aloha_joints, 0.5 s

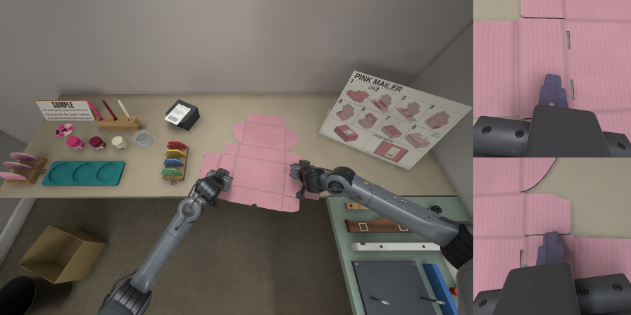R joints 53 53 -84 99 -28 -45 108, 573 -266 21, 62 -2 -78, -4 -100 -1, 0. L joints 6 10 -30 100 -9 -61 20, 534 46 21, 59 -23 -77, -38 -93 -1, 0. Torso joints 618. Base. Head 0 62. Camera 226 0 753, 47 0 -88, 0 -100 0
[0.113, 0.172, -0.528, 1.743, -0.151, -1.070, 0.356, 0.00, 0.927, 0.917, -1.467, 1.722, -0.490, -0.780, 1.894, 0.00, 0.618, 0.000, 0.000, 0.000, 0.001, 1.080]

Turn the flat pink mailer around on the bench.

[-0.016, 0.245, -0.560, 1.890, -0.136, -1.086, 0.357, 0.00, 0.950, 0.850, -1.496, 1.659, -0.482, -0.764, 1.867, 0.00, 0.617, 0.000, 0.000, 0.000, 0.000, 1.080]
